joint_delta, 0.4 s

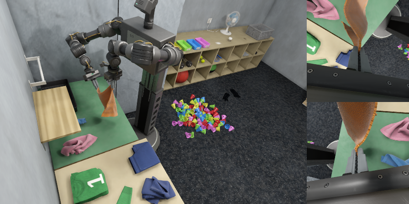R joints 53 43 -60 125 -72 -10 69, 400 -123 1081, 0 58 -81, 100 0 0, 3. L joints 114 7 -105 121 -68 15 114, 399 51 1209, 0 0 -100, -100 0 0, 3. Torso joints 935. Base. Camera 1062 803 2058, -61 -39 -69, -64 75 15

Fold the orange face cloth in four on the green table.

R635443390522436489643497 L458528464523509442486497 B500500500
